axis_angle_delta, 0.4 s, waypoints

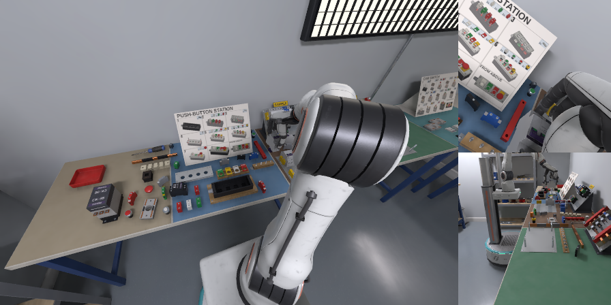R 547 -295 1047, 1 1 -100, 100 -5 1, 52, tips 21 17 176, 22 115 178, 9 64 89, -15 61 79, -31 59 72. Base. Head -19 45. Camera 18 129 1588, 67 -23 -71, -32 -95 0

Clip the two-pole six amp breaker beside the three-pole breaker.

position: -2.3 -16.1 -1.2; rotation: -0.54 0.40 -0.74 1.2; gripper: 3.6; thumb: 0.1 1.2 -0.1; index: 0.1 -1.0 -0.1; middle: 0.0 -0.1 0.0; ring: 0.0 0.0 0.0; little: 0.1 0.0 0.0
base: 0.0 0.0 0.0
head: 0.1 0.0
